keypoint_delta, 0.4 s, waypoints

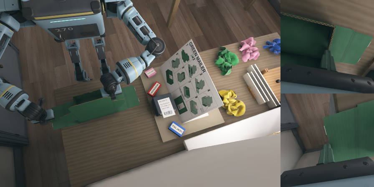R -476 1081 229, -1 100 -1, 95 1 30, 0. L -102 1023 362, 2 100 -6, 95 0 31, 0. Base. Camera 1095, 6 93 36, 100 -7 0

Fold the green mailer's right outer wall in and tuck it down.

R507468512503498481512498484 L501513499504500503496500501 B500500500
